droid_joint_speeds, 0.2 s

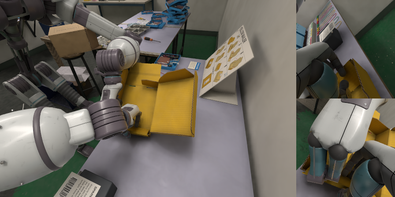R joints 95 51 -80 98 104 -60 -54, 672 -149 49, -2 0 -100, -2 100 0, 33, tips 19 28 154, 30 80 154, 6 83 154. L joints 82 23 -68 110 55 -71 -16, 616 -141 68, 24 9 -97, -5 100 8, 1, tips 24 -46 133, 25 -81 141, 9 -54 93. Torso joints 429. Base. Camera 878 -413 533, -29 66 -70, 93 36 -5

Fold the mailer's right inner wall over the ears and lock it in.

[-0.01, 0.00, 0.00, -0.01, 0.01, 0.00, -0.01, 0.82, 0.000, 0.000, 0.000, 0.000, 0.007, 0.000, 0.000, 0.008, 0.000, -0.01, 0.00, -0.01, -0.01, -0.01, 0.01, 0.00, 0.99, 0.000, 0.000, 0.000, 0.001, 0.020, -0.010, 0.000, 0.000, 0.000, 0.001, 0.001, 0.000, 0.00]
